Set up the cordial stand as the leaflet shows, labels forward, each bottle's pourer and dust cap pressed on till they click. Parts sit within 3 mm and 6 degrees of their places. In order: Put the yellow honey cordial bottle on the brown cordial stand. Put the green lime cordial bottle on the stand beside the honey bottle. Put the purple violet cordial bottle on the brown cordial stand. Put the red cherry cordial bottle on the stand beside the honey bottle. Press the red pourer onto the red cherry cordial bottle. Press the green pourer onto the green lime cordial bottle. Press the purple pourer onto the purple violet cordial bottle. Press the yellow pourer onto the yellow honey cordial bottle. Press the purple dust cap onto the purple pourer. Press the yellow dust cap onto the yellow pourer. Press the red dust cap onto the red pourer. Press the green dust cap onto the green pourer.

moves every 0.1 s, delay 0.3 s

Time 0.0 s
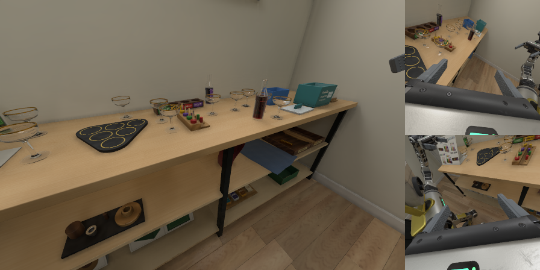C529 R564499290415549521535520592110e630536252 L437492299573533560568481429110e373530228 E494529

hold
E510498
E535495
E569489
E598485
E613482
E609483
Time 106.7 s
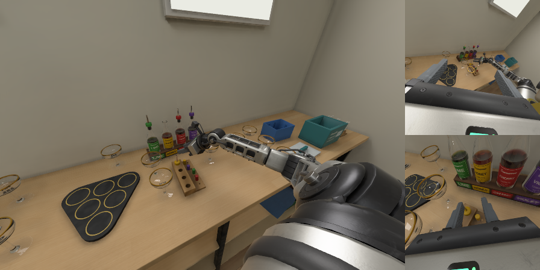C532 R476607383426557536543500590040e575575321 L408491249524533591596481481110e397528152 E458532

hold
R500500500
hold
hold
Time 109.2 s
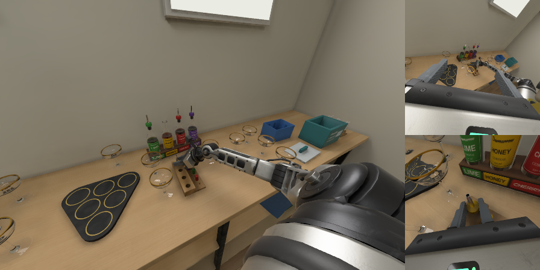C532 R469622380423557529535500594027e567583320 L408491249524533591596481481110e397528152 E458532

R493459516500510500500e491496508
R491455520500514500500
R491454522500516500500
R491453523500516500500
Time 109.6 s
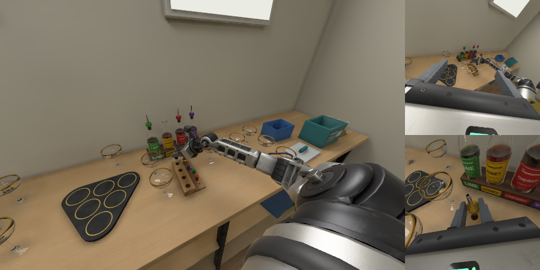C532 R468610382424556532539500592027e568579322 L408491249524533591596481481110e397528152 E458532

R491454522500515500500
R492456521500515500500
R493460519500514500500
R494466516500511500500
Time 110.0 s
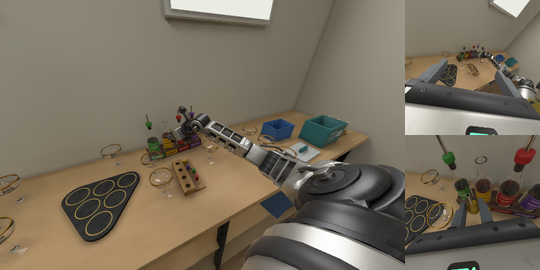C532 R464587393434557550560500580027e560577327 L408491249524533591596481481110e397528153 E458532

R495474512500508500500
R496482509500506500500
R498490505
R499497501500501500500
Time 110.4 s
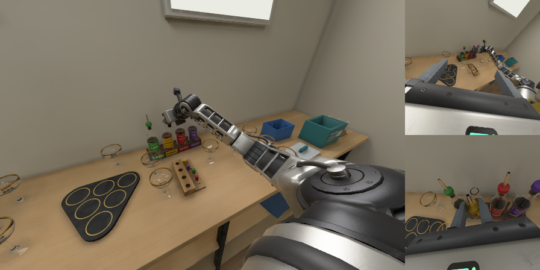C532 R461573400444557560573500569027e548572332 L408491249524533591596481481110e397528153 E458532

R500500500
hold
hold
hold
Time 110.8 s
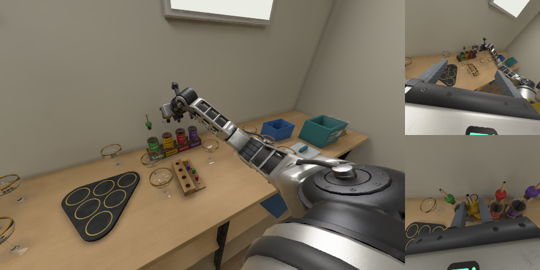C532 R460568402447557563577500564027e544570334 L408491249524533591596481481110e397528153 E458532

hold
R493501509
R486502518
R482502522
R483503520501500500500
R488505514
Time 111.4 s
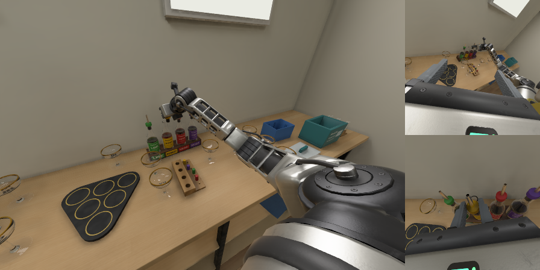C532 R458568405447557563577500564027e542569334 L408491249524533591596481481110e397528153 E458532

R494507507
R498510503
R500513501
R500517500
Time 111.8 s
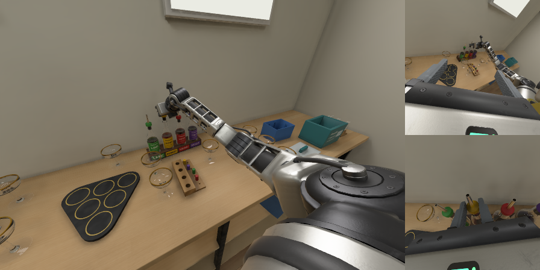C532 R452570412447557563577500564027e534566335 L408491249524533591596481481110e397528153 E458532

R500520500
R500519500
R500516500
R500518500
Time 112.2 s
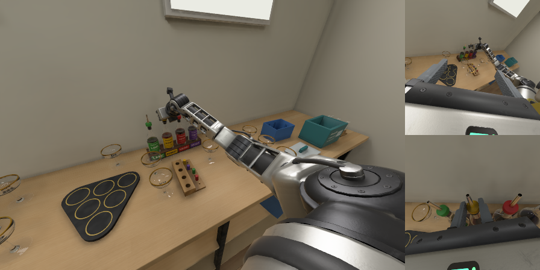C532 R452576413447556563577500564027e534568334 L408491249524533591596481481110e397528153 E458532

R500517501
R500511501
R500504501
R500499501
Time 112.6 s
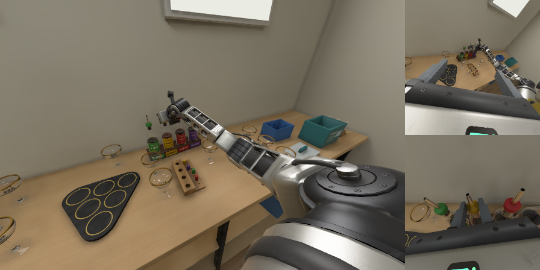C532 R452577413446554565577500564027e534570334 L408491249524533591596481481110e397528153 E458532

R500494501
R500493500
hold
hold
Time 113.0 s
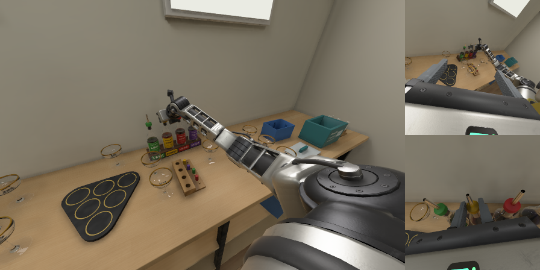C532 R452577412447556564577500564027e534569334 L408491249524533591596481481110e397528153 E458532

hold
hold
hold
R500502499
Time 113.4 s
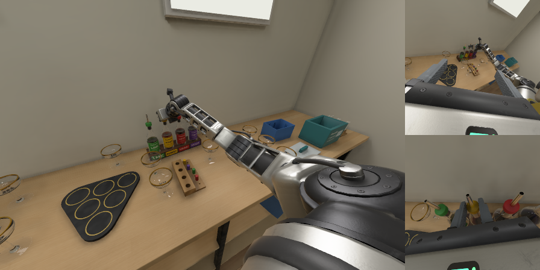C532 R452576412447557563577500564027e534568334 L408491249524533591596481481110e397528153 E458532

R500506499500500500513
hold
hold
hold
R501501499
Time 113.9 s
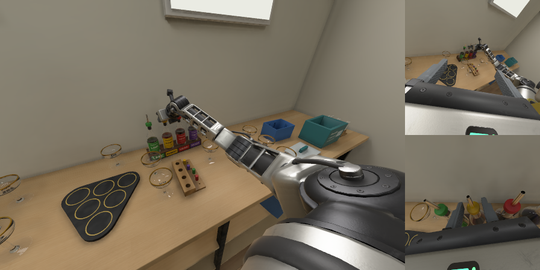C532 R452577412447557563577500564040e534568334 L408491249524533591596481481110e397528153 E458532

R506494493
R512489486
R520495479500499500500
R524508474500497500497
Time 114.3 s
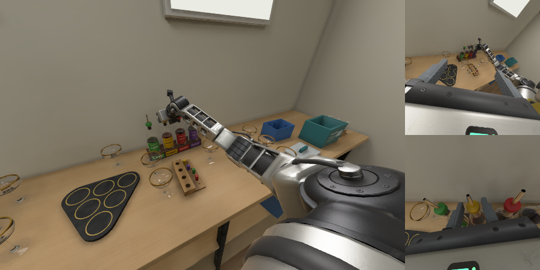C532 R452577412447557563577500564040e534569334 L408491249524533591596481481110e397528153 E458532

R527521472500496500500
R527530471499495500496
R526533471499493500500e543514482
R526533471500492500496e543509480
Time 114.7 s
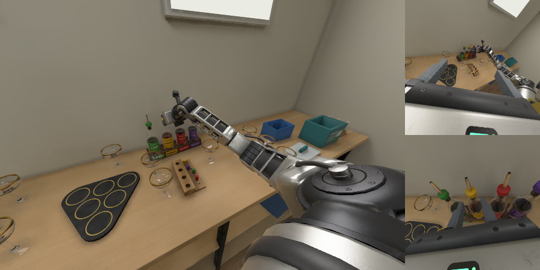C532 R461577402445556562575500566037e545572332 L408491249524533591596481481110e397528153 E458532

R527534471500493500500e544503480
R527534471500493500500
R525533472499493500500
R524530474499493500500
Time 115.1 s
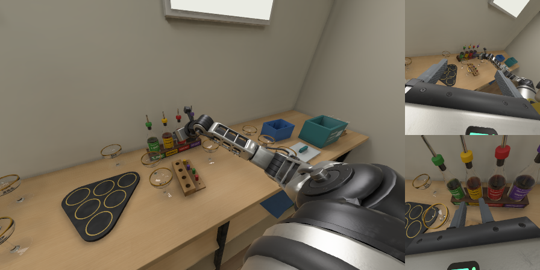C532 R473591389440556556568500573029e564578325 L408491249524533591596481481110e397528152 E458532

R522527477500495499500
R519523480500496499500
R514517485
R510513489500498500500
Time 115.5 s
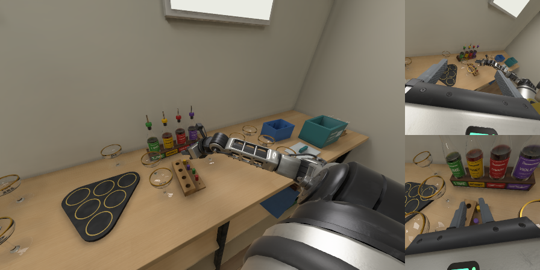C532 R483605378434557550560500580029e581576317 L408491249524533591596481481110e397528152 E458532

R505507494
hold
hold
hold
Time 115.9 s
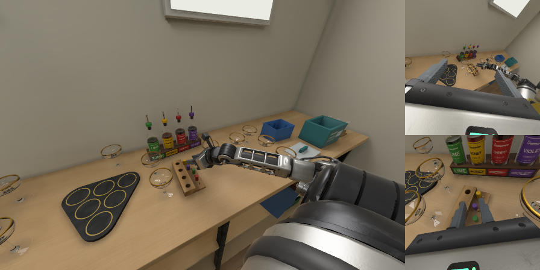C532 R489612371433557547557500582029e589573312 L408491249524533591596481481110e397528152 E458532

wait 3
R496509503
R492517506
R490519507
R491517506
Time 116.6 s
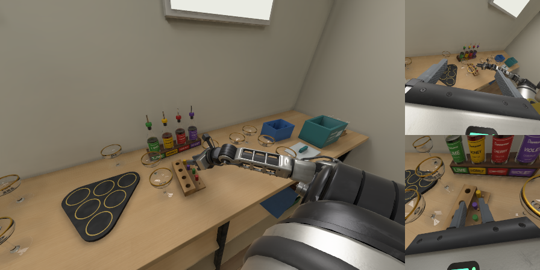C532 R489612372433557547557499582029e589573312 L408491249524533591596481481110e397528152 E458532

R492515505
R494512504
R497507502
R499502501
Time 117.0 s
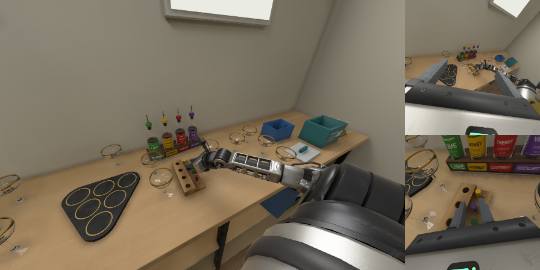C532 R485620374433557547557500582029e584579312 L408491249524533591596481481110e397528152 E458532

hold
R500500500500500500471
hold
hold
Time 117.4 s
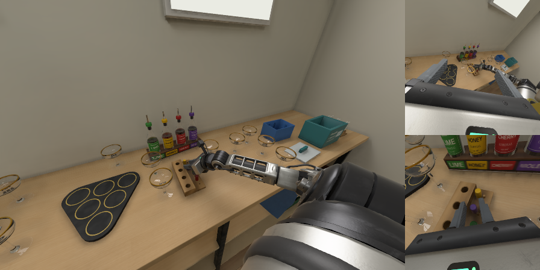C532 R484622375433557547557499582029e581581312 L408491249524533591596481481110e397528152 E458532

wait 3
R500489501
R501477503500501500500
R502466511500504500500e502488510
R502461519500507500500e498488512
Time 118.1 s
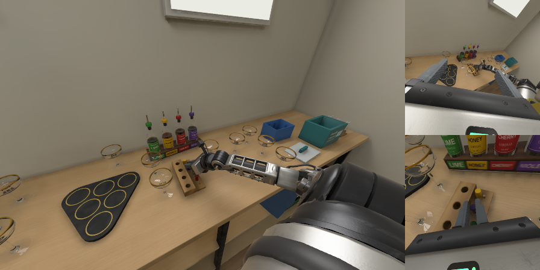C532 R484622375433557547557499582015e581581312 L408491249524533591596481481110e397528152 E458532

R503458526500510500500
R504457529500512500500
R505458531500514500500
R506459533500515500500
